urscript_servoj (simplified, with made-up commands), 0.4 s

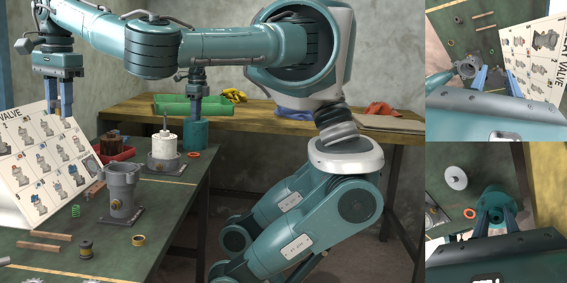R joints 74 80 -88 118 -99 79 -134, 362 -365 753, -1 0 -100, -14 -99 0, 31. L joints 85 47 -73 83 85 -102 100, 527 287 882, 0 0 -100, 90 -44 0, 37. Torso joints 266. Base. Camera 77 1071 1057, 14 -95 -26, -99 -16 5
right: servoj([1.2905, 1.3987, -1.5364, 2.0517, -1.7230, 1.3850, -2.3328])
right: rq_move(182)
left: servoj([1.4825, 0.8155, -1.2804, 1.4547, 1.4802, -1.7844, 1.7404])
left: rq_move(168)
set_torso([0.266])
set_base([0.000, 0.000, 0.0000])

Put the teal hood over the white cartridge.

right: servoj([1.3282, 1.4134, -1.4975, 2.0721, -1.6813, 1.4488, -2.3352])
right: rq_move(255)
left: servoj([1.4825, 0.8172, -1.2798, 1.4567, 1.4808, -1.7842, 1.7407])
left: rq_move(180)
